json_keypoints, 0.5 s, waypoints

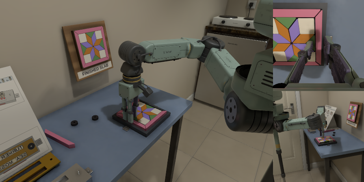R 564 154 54, 0 0 -100, -28 96 0, 27. Base. Camera 71 487 486, 71 -51 -48, -58 -82 2
{"arm": {"points": [564.3, 154.3, 173.5, 570.9, 131.7, 53.5, 557.9, 176.8, 53.5]}, "base": [0.0, 0.0, 0.000]}

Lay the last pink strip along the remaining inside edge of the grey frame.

{"arm": {"points": [604.7, 340.9, 179.7, 614.9, 318.9, 59.8, 596.2, 362.6, 59.6]}, "base": [0.1, -0.1, 0.000]}
